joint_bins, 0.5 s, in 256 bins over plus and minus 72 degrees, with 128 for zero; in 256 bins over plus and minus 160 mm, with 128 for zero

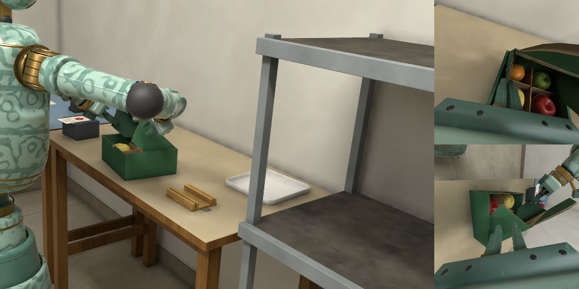R joints 81 77 -91 117 -67 45 0, 432 -213 992, 20 77 -60, -16 63 76, 20. L joints 77 24 -98 125 49 -108 133, 467 27 953, 77 -15 -62, -13 -99 7, 4. Torso joints 333. Base. Camera -593 -1500 1472, 69 65 -30, 70 -71 8

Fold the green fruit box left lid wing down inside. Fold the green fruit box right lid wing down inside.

118 132 135 126 169 130 135 72 128 128 128 128 128 128 128 13 128 128 128 128
